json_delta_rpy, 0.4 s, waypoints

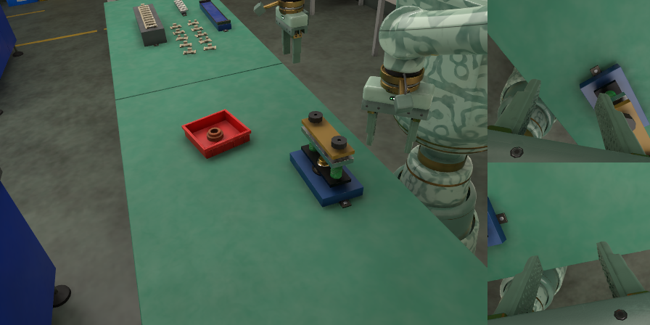R 338 -288 231, 1 0 -100, -3 -100 0, 59. L 346 176 231, 0 0 -100, 69 -73 0, 59. Base. Camera 774 669 687, -21 -75 -62, -94 33 -8

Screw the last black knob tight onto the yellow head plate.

{"done": true}
